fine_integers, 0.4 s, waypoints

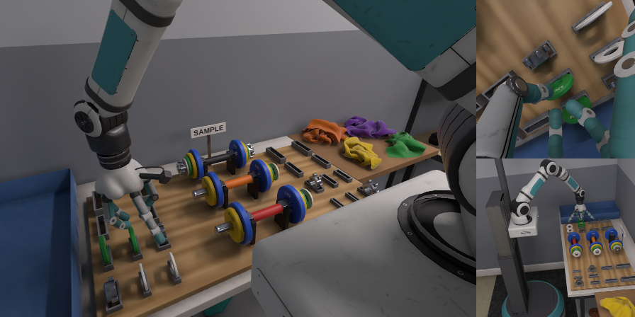R 525 309 126, 0 -5 -100, -1 100 -5, 24, tips 0 -18 144, 110 -35 132, 13 18 145, -12 16 145, -109 -35 133. Base. Camera -9 324 561, 76 -41 -50, -46 -89 1
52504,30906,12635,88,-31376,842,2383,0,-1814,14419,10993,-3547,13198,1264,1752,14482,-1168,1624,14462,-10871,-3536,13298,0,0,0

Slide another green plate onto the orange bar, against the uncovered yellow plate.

53184,32392,10398,95,-31428,-43,2950,0,-2307,14627,11334,-3639,12843,1388,1889,14604,-1348,1795,14613,-11259,-3703,12911,1,-8,-2
